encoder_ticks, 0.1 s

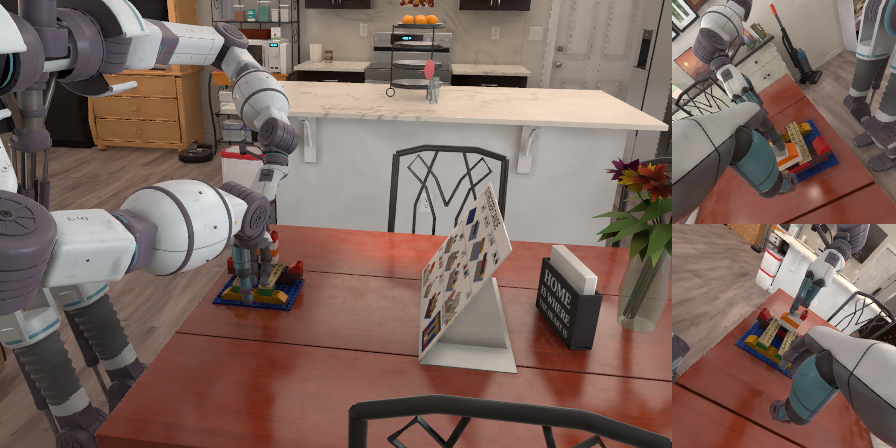R joints 73 40 -92 116 76 -47 -24, 443 42 879, 0 0 -100, -11 99 0, 58, tips 21 19 153, 34 97 154, 9 97 155. L joints 77 84 -101 128 98 -37 -54, 368 280 906, 0 -1 -100, -14 99 -1, 27, tips 21 -25 153, 22 -90 154, 9 -55 92. Torso joints 551. Base. Camera 905 -962 1452, -25 90 -36, 96 27 1
2879,2501,999,3371,2910,1511,1780,58,21,19,153,34,97,154,9,97,155,2927,3004,902,3509,3163,1630,1437,27,21,-25,153,22,-90,154,9,-55,92,551,0,0,2048

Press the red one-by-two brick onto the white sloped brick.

2880,2502,999,3374,2908,1510,1782,58,21,20,153,34,97,154,9,97,154,2936,3011,911,3525,3146,1610,1466,29,22,-24,153,21,-94,155,9,-55,93,551,0,0,2048
